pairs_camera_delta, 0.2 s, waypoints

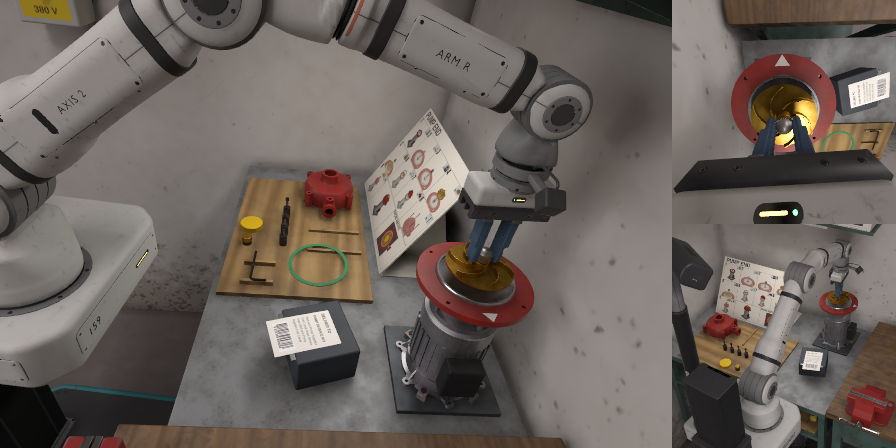R 217 41 596, -11 80 59, -99 -4 -14, 22. Base. Camera 637, 11 -81 -58

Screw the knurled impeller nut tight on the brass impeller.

position x=+2 y=+1 z=-1 rotation rx=-3.4 ry=+22.2 rz=+15.8 grip=-22
